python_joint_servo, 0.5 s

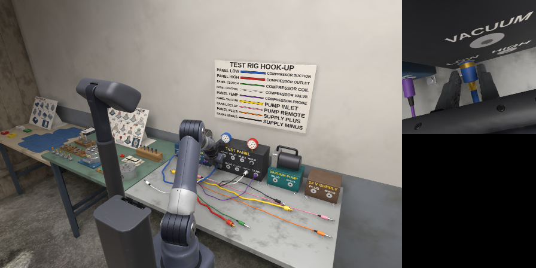R joints -17 43 76 -16 32 28, 657 150 864, 51 0 -86, 0 -100 0, 27. Torso joints 409. Base. Camera -466 -441 1643, 77 49 -41, 52 -85 -3
arm.servo_j([-0.298, 0.757, 1.331, -0.275, 0.557, 0.493])
arm.gripper.move(0.027)
torso.move(0.409)
base.move(0.000, 0.000, 0.000)

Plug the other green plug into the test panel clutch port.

arm.servo_j([-0.303, 0.702, 1.361, -0.278, 0.581, 0.504])
arm.gripper.move(0.035)
